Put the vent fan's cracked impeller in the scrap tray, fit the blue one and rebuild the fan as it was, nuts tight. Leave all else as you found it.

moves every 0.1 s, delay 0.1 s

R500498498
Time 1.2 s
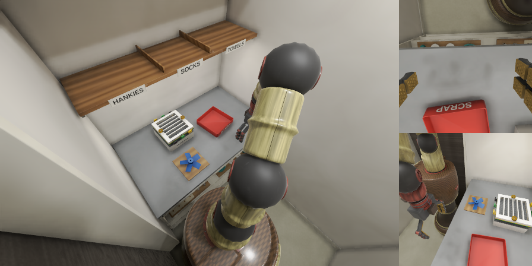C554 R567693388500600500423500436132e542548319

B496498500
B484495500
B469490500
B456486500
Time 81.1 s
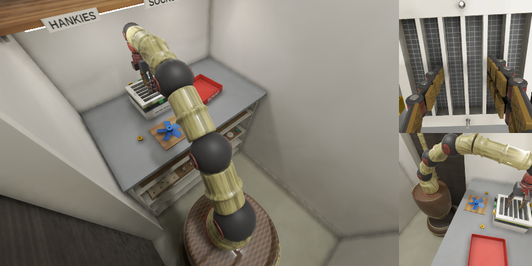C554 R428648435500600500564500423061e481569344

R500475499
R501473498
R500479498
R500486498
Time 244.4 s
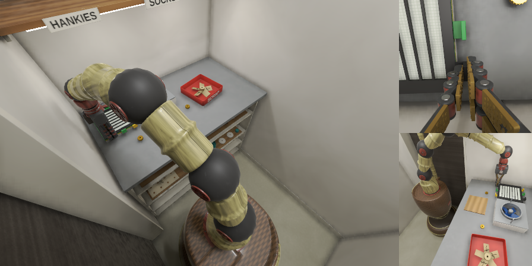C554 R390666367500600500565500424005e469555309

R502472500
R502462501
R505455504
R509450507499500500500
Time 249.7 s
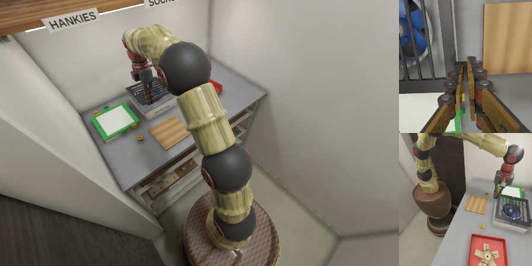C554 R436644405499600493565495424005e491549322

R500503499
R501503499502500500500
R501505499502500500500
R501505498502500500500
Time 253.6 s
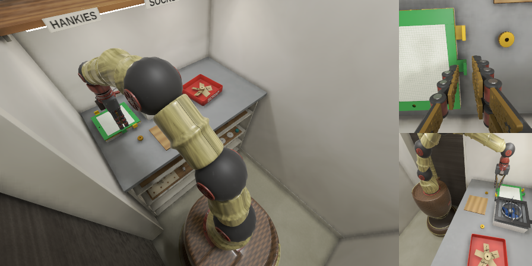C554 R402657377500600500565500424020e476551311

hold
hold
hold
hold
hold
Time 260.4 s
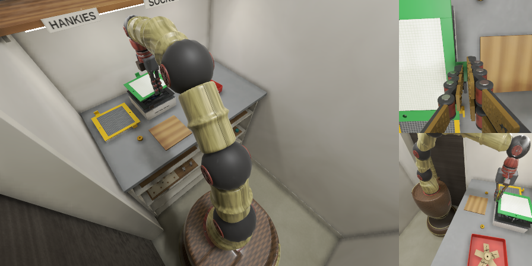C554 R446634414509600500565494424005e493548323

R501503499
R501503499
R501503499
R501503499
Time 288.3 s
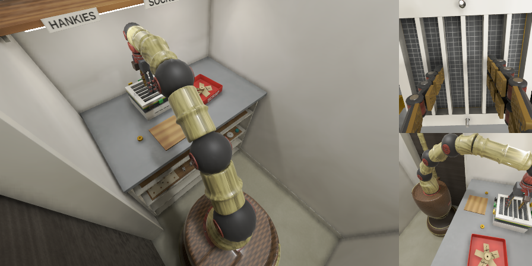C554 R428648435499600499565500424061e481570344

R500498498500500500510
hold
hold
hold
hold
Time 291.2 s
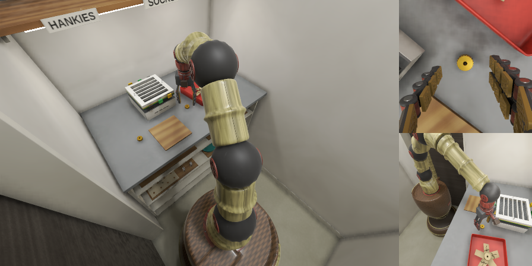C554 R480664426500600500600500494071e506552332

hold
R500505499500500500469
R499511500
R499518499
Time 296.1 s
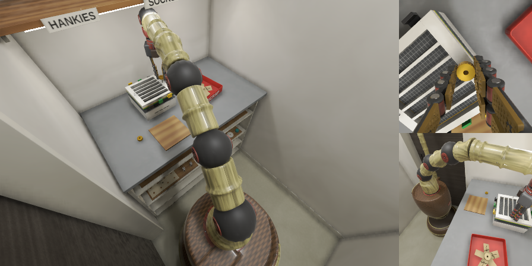C554 R444638449500600500600500508025e487576353

R501499498
R501500498
R501501498
R500502498
R500503498
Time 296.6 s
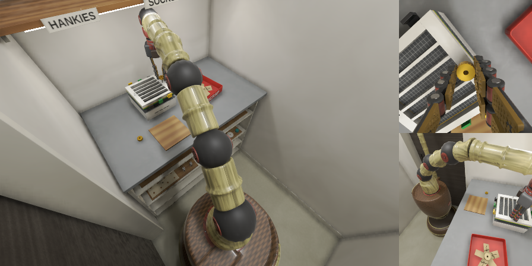C554 R445639449500600500600500508025e487575353

R500504498
R501504498
R501503498
R500503498
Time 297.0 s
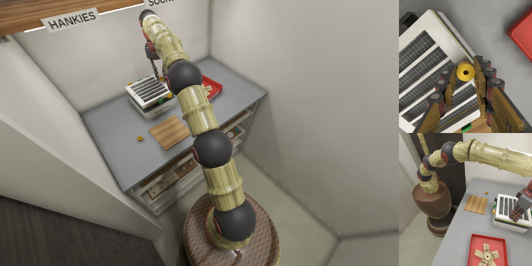C554 R445642449500600500600500508025e487575352

R500503498
R500503498
hold
hold
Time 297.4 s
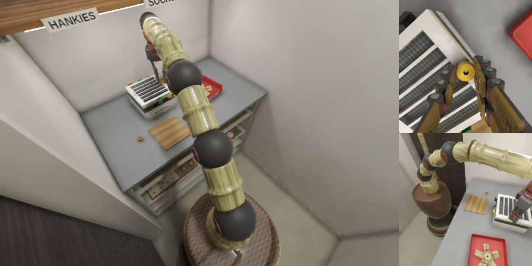C554 R445643449500600500600500508025e487575352

hold
R500498498501519500500
R500498498501538500500
R500498498500552501500
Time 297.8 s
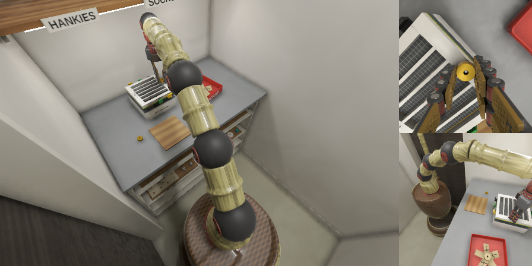C554 R445643449500600501599500483025e487575352

R500498498500556501500
R500498498500559501500
R500498498500559501500
R501498498500560501500
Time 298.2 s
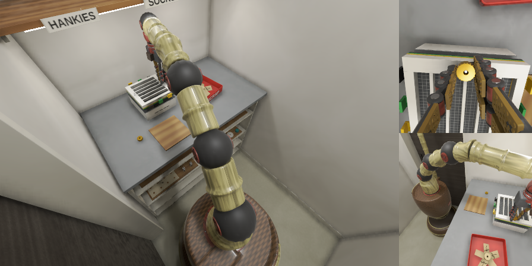C554 R445643449500600500557500418025e487575352

R501498498500560501500
R501498498501560501500
R501498498501559501500
R500498498500560501500
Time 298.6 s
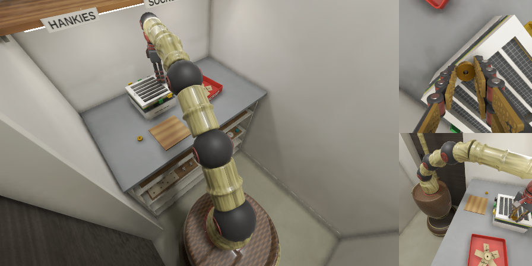C554 R445643449500600501478500402025e488575352

R500498498500560500500
R500498498500560500500
R500498497500559501500
R500498497500560501500
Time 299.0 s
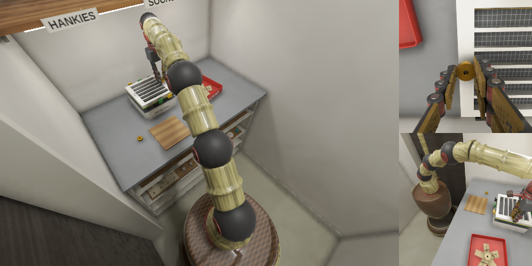C554 R445643450500600500413501450025e487575352

R500498497500560501500
R500498497500560501500
R500498497500559501500
R500498497500560501500
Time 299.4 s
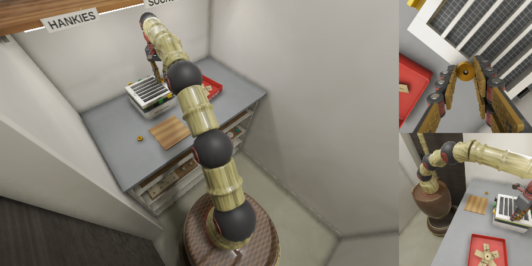C554 R445643449501600500405501531025e487575352

R500498497501560502500
R500498497501560502500
R500498497501559501500
R500498498500560501500
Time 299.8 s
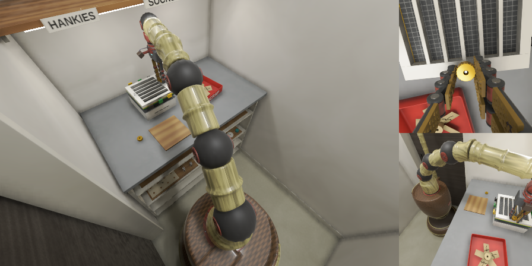C554 R445643449500600500458500591025e487575352

R500498498500560501500
R500498498500560501500
R499498498500559501500
R499498498500555501500
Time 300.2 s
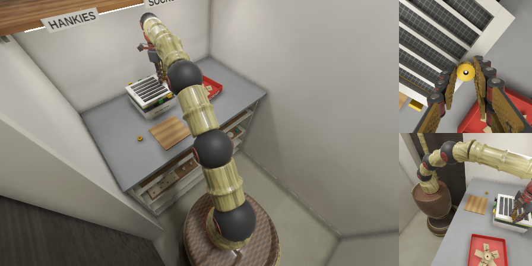C554 R445644449500600500539500592025e488575352

R499498498500548501500
R500498498500530501500
hold
hold
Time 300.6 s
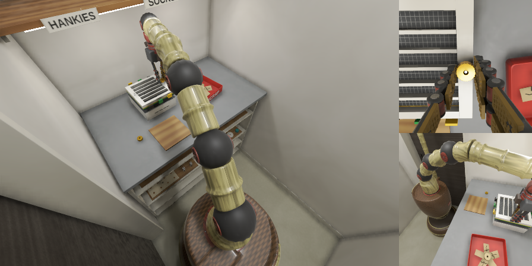C554 R445644449500600500575500566025e488575352

R500498498500500500500
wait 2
R500498498500500500510
R500497498500499500509
hold
R500497498500495500500
R500497498500478500500
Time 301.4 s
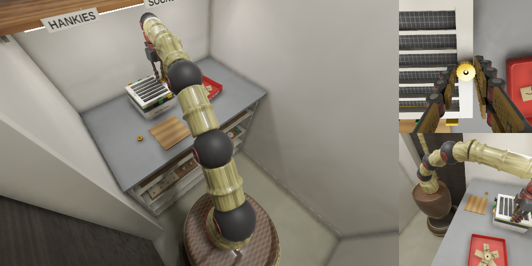C554 R445643449500600500574500568032e487575352

R501499498500460500500
R501499498500447499500
R501499498500443499500
R500498498500441500500
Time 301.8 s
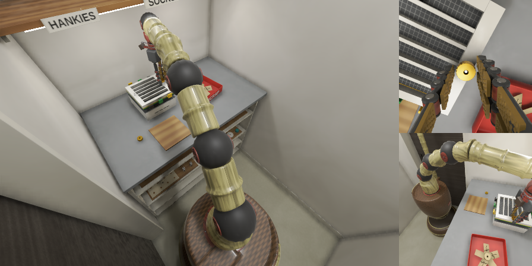C554 R445643449500600500517500599034e487575352

R501498499500440500500
R501498499501440500500
R500498498501440499500
R500498498500440499500
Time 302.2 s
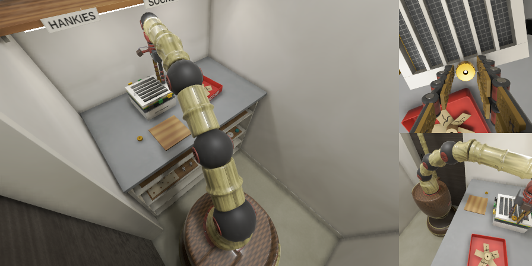C554 R445643449500600501439499579034e488574352

R500498498500440499500
R500499499500441500500
R500498498500441500500
R500498499500440499500
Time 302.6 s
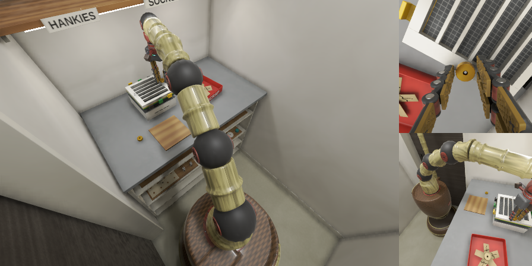C554 R445643449500600500400500509034e488575352

R500498499500440499500
R500499498500440499500
R501498498500441500500
R501497498500441500500
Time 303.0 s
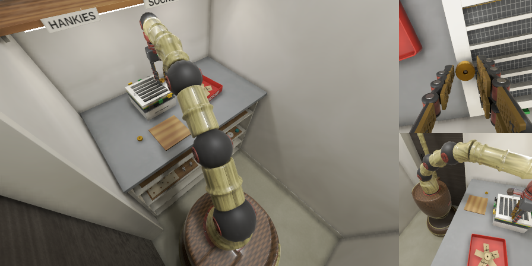C554 R445643449500600500427500432034e487575352

R500498498500440500500
R499499498501440499500
R500499498501441499500
R500497497500443499500
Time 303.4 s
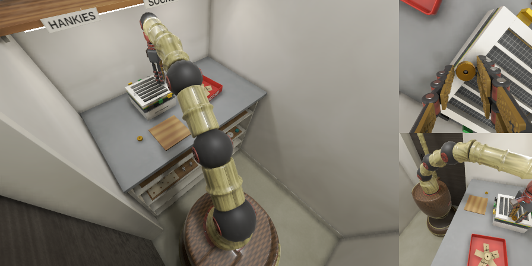C554 R445643449500600501500501400034e487575352

R501498498500449500500
R500499498500468500500
R501498498500487500500
R500498498
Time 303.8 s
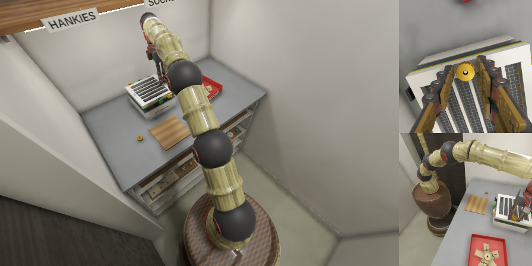C554 R445643449500600500546500411034e487575352

hold
hold
R500498498500501500482
hold
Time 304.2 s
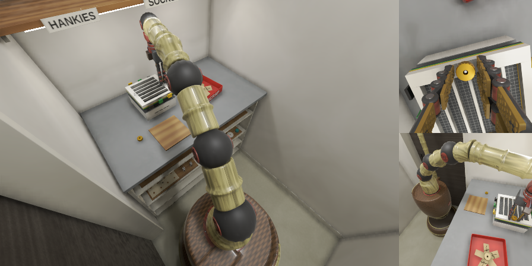C554 R445643449500600500547500412034e487575352

hold
R501498498501501500500
R501498498501502500500
R501498498500506500500
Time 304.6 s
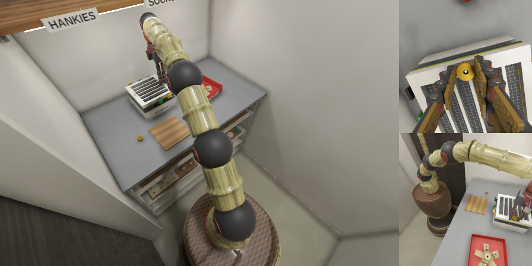C554 R445643449500600501545501411026e488575352

R501498498500521500500
R501498498500540501500
R501498498500553501500
R501498497500558501500
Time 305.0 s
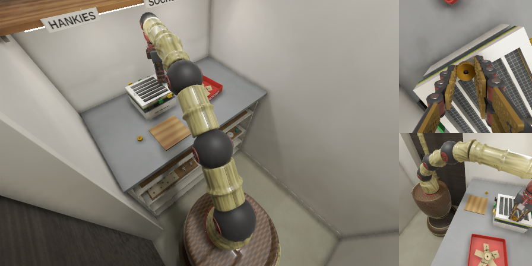C554 R445643449500600500500500400025e488575352

R501498497500559500500
R501498497500560500500
R501498497500560500500
R501498497500560501500
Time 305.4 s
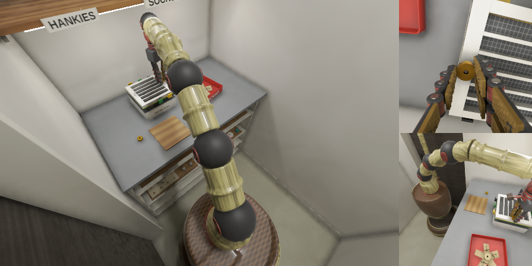C554 R445643449500600501427501432025e488575352

R501498497500560501500
R500498497499560501500
R500498497499560501500
R500498497499558501500
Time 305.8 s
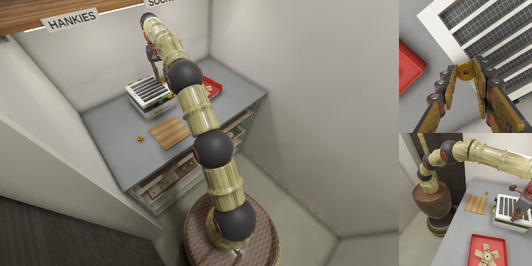C554 R445643449500600500400500508025e488575352

R500498497500545501500
R500498497500530501500
R500498497500522500500
R500498497500520500500
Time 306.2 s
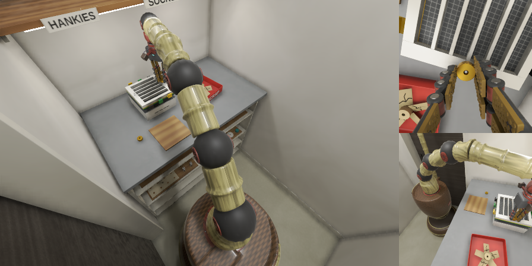C554 R445643449500600500416500555025e488575352

R500498498500520501500
R500498498500522501500
R500498498500535501500
R500498497500549500500
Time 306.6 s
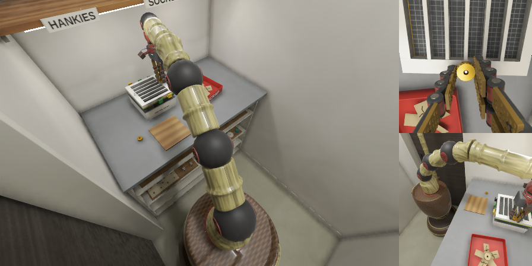C554 R445643449500600500434500575025e488575352

R500498497500557501500
R500498497500559501500
R500498498500560501500
R500498498500560500500
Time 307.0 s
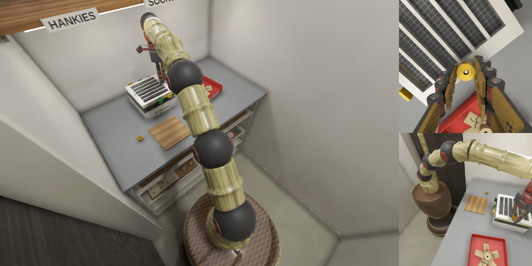C554 R445643449500600500517500599025e488575352

R500498498500557500500
R500498498500550500500
R500498498500532500500
hold
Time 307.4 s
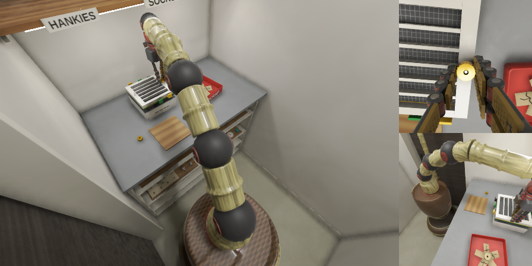C554 R445643449500600500574500567025e488575352

hold
R500498498500500500500
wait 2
R501498498500500500510
R501498498500499500509
hold
R501498498500495500500
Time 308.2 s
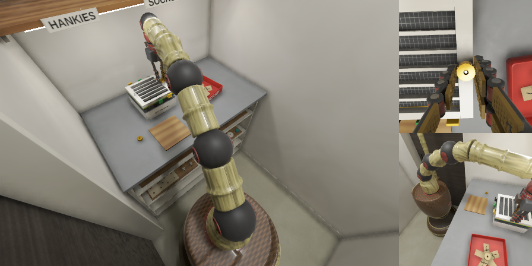C554 R445643449500600500575500566025e488575352

R501498498500478500500
R500499498500460500500
R500499498500447500500
R500499498501442500500
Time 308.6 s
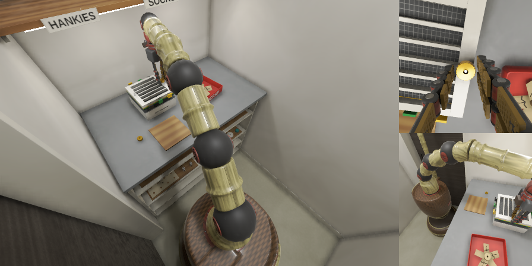C554 R445644449500600500546500589034e488575352

R500498498501441500500
R500497498500441499500
R500498499500440499500
R500499499500440499500
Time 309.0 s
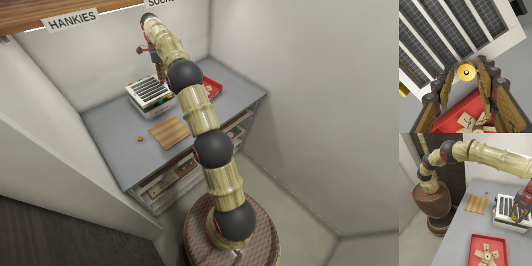C554 R445643449500600500466500594034e487575352

R501499498500440500500
R501497498500440500500
R501498498500440500500
R500498499500441499500
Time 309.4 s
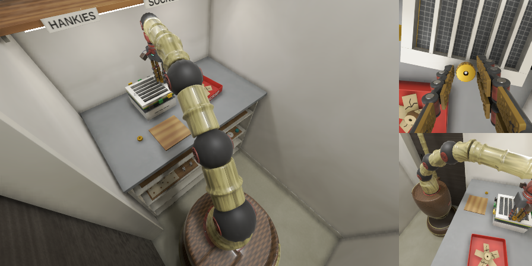C554 R445643449500600500408500538034e488575352

R500499499501441499500
R500498498501440500500
R500498497500440500500
R500498498500440499500
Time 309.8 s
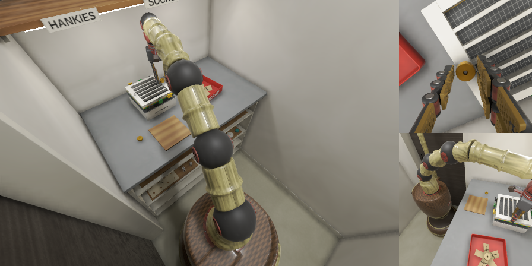C554 R445643449500600501409500458034e488575352

R500499499500441499500
R500498499500441500500
R500498498500440500500
R500498497501440500500
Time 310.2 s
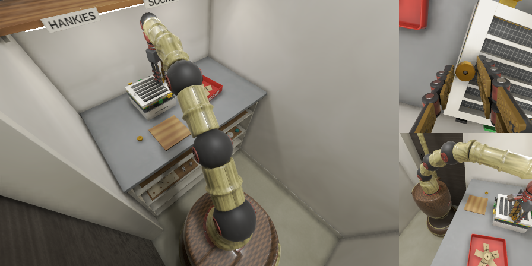C554 R445644450500600500470500405034e488575352

R500498497501443499500
R500497498501450499500
R500498499500468500500
R500499499500487500500
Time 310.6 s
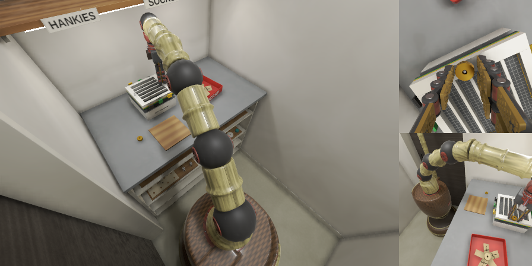C554 R445643449500600501542501409034e487575352

hold
hold
hold
R500498498500500500500
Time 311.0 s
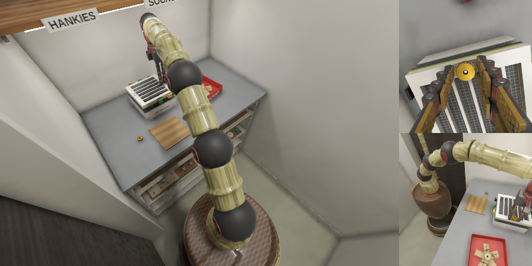C554 R445643449500600501547500412034e487575352

R500498498500500500482
R501498498
R501498498500501500500
hold
R500498498500501500500
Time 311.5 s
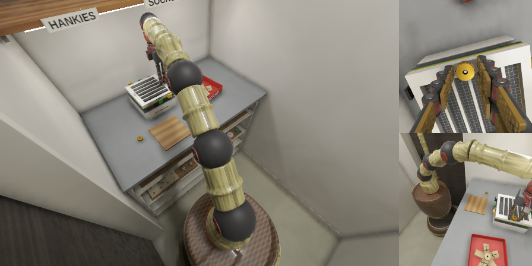C554 R445643449500600500546500411034e487575352

R500498498500502500500
R501498498500505500500
R501498498500521500500
R501498498500539500500
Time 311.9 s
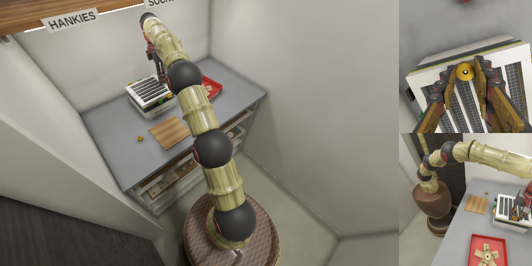C554 R445643449500600500541500409026e487575352

R501498498500553500500
R501498498500558501500
R501498498500559501500
R501498498500559501500
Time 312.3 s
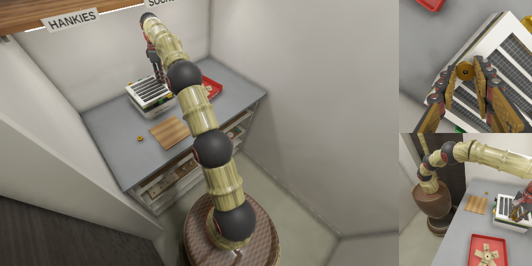C554 R445643449500600500470500405025e488575352

R501498498500560500500
R501498497500560500500
R501498497500560500500
R501498497500560501500
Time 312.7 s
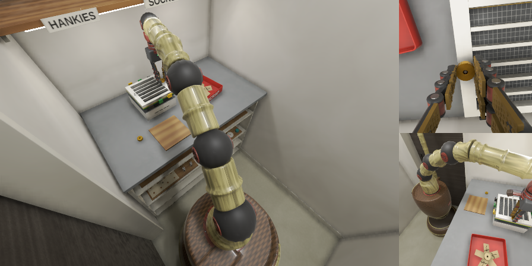C554 R445643449500600500414500448025e488575352

R501498497500560501500
R501498497500560501500
R501498497500559501500
R501498497500559501500
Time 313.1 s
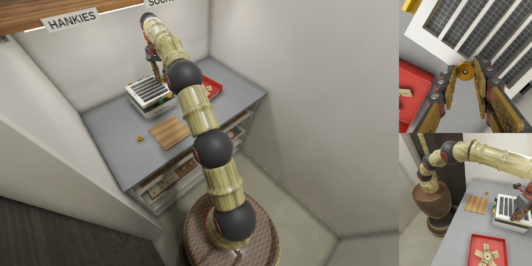C554 R445644449500600500408500538025e488575352

R501498497500560501500
R501498497500560501500
R501499497500560501500
R501499497500560501500
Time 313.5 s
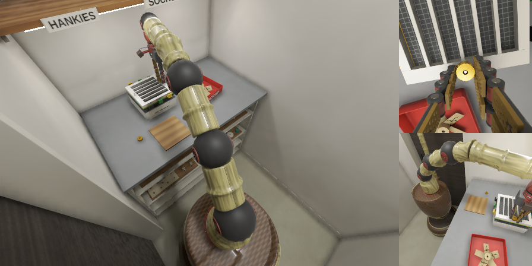C554 R445644449500600500466500594025e488575352

R500499497500560500500
R500499497500559500500
R500499497500556500500
R500499497500550500500
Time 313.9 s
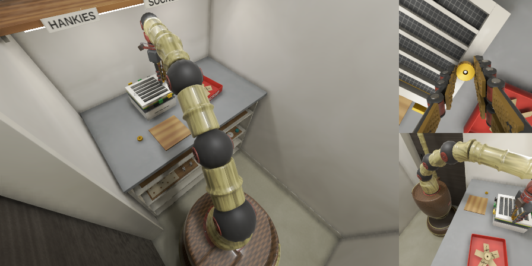C554 R445644449500600500546500589025e488575352

R500499497500532500500
R500499497500514500500
hold
hold
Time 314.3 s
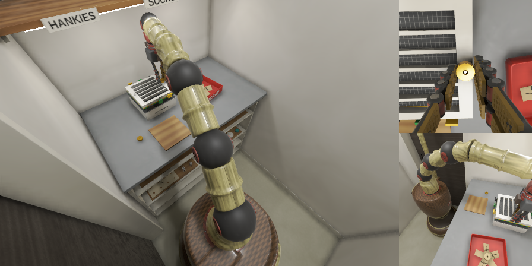C554 R445644449500600500576500565025e488575352

R500498498500500500500
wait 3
R500498498500499500510
R500498497500498500509
R500499497500497500500
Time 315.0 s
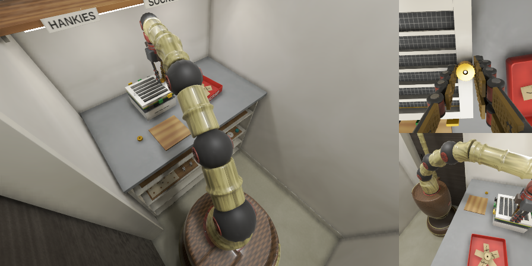C554 R445644449500600500576500566025e487575352

R500499497500494500500
R500499497500478500500
R500499497500460500500
R500499498500447500500
